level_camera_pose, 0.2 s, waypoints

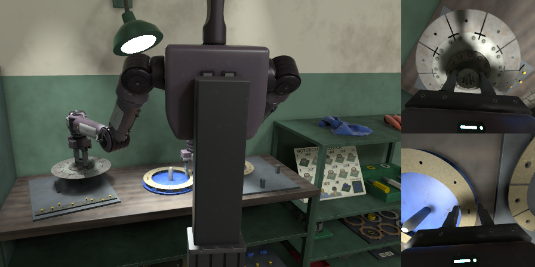R -25 654 1485, 0 100 -1, 94 1 34, 45. L -536 569 1386, 0 100 0, 82 0 -58, 48. Base. Camera 689, 1 29 96, 100 -3 0
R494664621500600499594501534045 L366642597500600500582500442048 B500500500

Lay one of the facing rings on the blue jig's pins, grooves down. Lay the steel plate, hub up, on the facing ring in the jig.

R494663621500600500594501534051 L379641598500600500581500441034
